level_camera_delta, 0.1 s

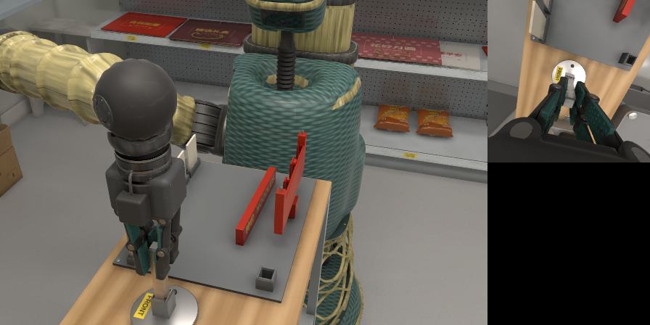R -117 474 476, 0 100 0, 96 0 -28, 15. Camera 588, 0 56 83, 100 0 0

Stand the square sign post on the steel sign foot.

R499500500500500500485
